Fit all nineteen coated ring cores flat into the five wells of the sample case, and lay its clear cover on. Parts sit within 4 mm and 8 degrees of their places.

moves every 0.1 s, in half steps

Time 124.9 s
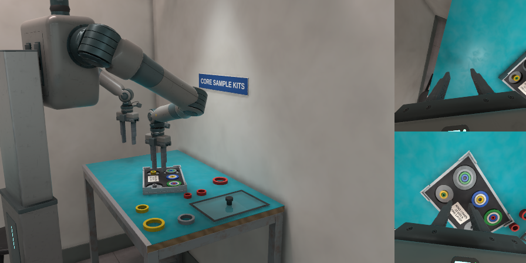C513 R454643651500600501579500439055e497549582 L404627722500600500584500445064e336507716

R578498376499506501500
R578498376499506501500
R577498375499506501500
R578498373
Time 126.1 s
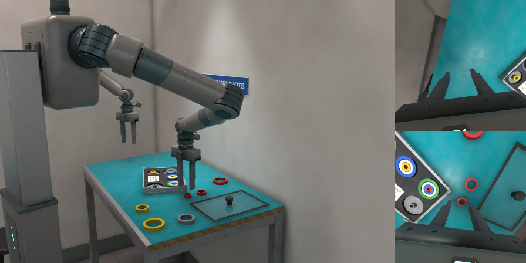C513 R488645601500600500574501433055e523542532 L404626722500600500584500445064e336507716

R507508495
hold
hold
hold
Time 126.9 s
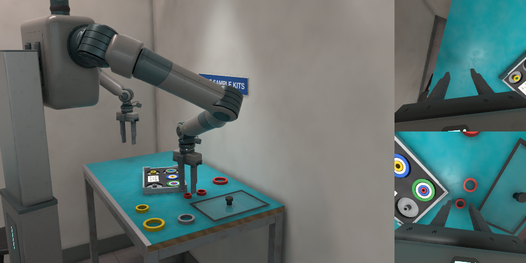C513 R489650601500600500574500433055e522544532 L404627722500600500584500445064e336507716

R498534496
R500524497
hold
hold
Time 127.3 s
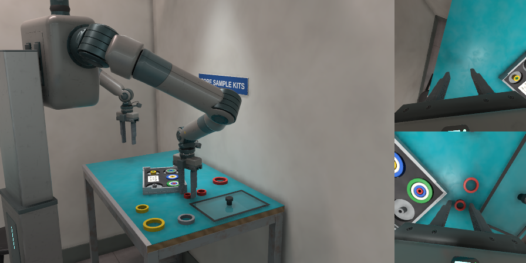C513 R489654601500600500574500433055e521546533 L404627722500600500584500445064e336507716

R500502497
R500500497501502499467
hold
hold
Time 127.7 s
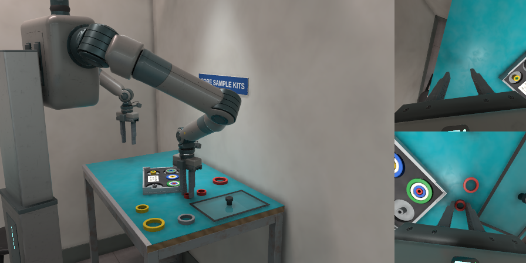C513 R489654600500600500574500432034e521547532 L404627722500600500584500445064e336507716

R500498497500500500500
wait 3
R499488499
R499472499
R496444502
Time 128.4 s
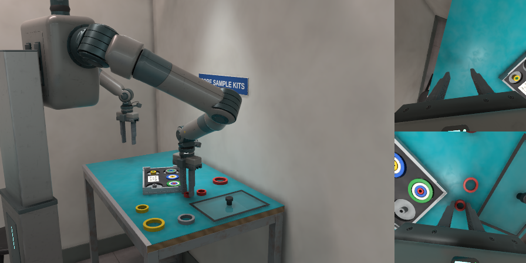C513 R488652601500600500574500432034e521546532 L404627722500600500584500445064e336507716

R487422505
R460422520
R427438539
R399462554
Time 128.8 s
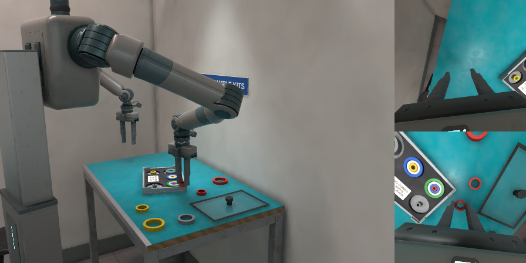C513 R482641604500600500574500432034e523542535 L404626722500600500584500445064e336507716

R387480562
R381492565
R381498565
R387504562
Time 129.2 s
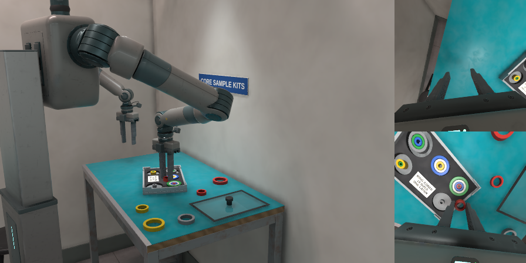C513 R463640615500600500574500433034e516547550 L404627722500600500584500445064e336507716

R398512555
R421518542
R449524526
R474522511
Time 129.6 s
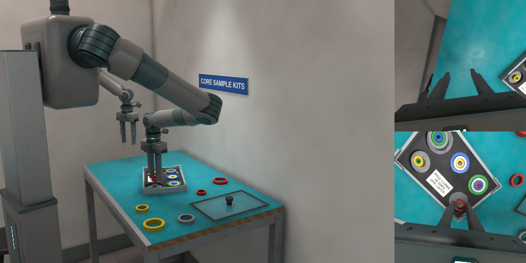C513 R451643622500600500574500432034e508553562 L404627722500600500584500445064e336507716

R489518503
hold
hold
hold
hold
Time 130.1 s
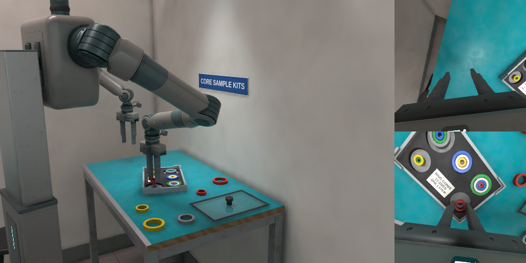C513 R450645622500600500574500432034e507554563 L404627722500600500584500445064e336507716

R500506497
R500516494
R500526494
R498530496
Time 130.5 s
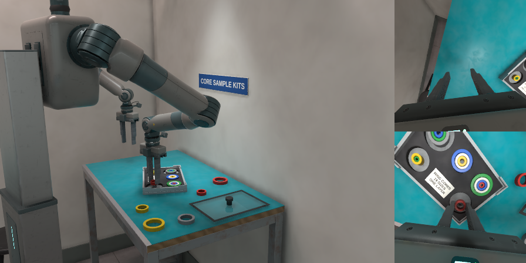C513 R450647622500600500574500432034e506555563 L404627722500600500584500445064e336507716

R500528497
R500522497
hold
R500506497
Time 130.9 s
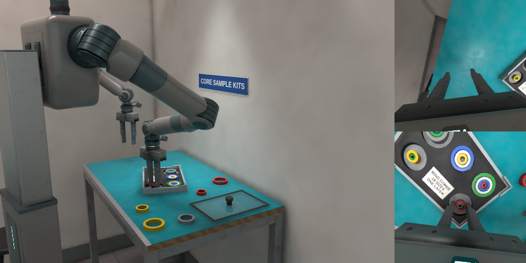C513 R450651622500600500574500432034e505557562 L404627722500600500584500445064e336507716

hold
hold
R500500497500500500510
R500500497500500500507
hold
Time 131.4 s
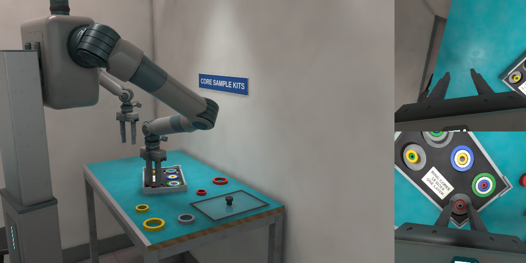C513 R450651622500600500574500432041e505557562 L404627722500600500584500445064e336507716

hold
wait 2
R500486497
R506472497
R527456492
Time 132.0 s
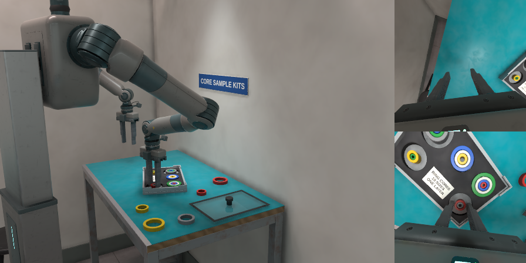C513 R450650622500600500574500433041e505557562 L404627722500600500584500445064e336507716

R555448485
R589458473500502500500
R615474467
R630488462
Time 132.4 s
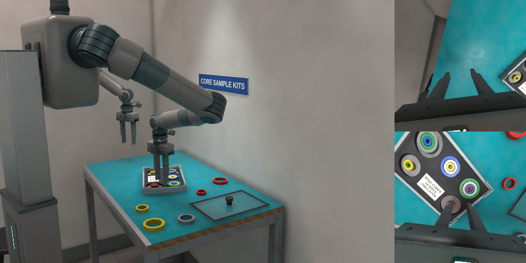C513 R462643619500600500573500432041e513550556 L404627722500600500584500445064e336507716

R636494462500502500523
R638496461500504500500
R637498460
R634500463
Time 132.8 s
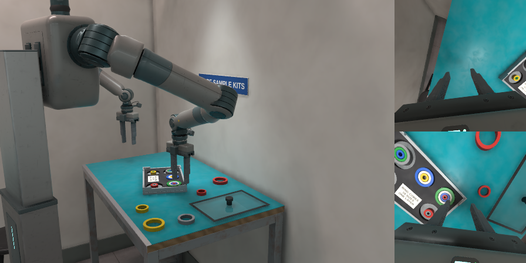C513 R483643613500600500572500431064e520543544 L404627722500600500584500445064e336507716

R624504465
R601510473501502499500
R573514483
R543514491
